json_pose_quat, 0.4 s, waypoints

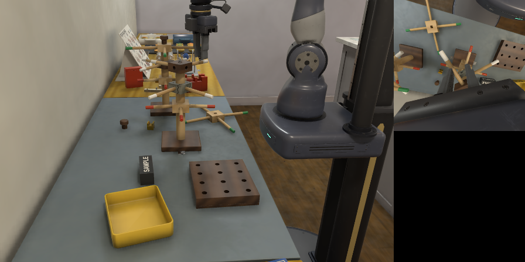R 367 -109 1098, -2 -2 -100, -52 86 0, 28. Base. Camera 462 1009 1323, -7 -91 -40, -100 7 1
{"arm": {"position": [0.367, -0.109, 1.098], "rotation": [0.013, 0.268, -0.963, 0.006], "gripper": 0.028}, "base": [0.000, 0.000, 0.000]}

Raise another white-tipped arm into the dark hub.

{"arm": {"position": [0.355, -0.076, 1.100], "rotation": [0.006, 0.049, -0.999, 0.001]}}
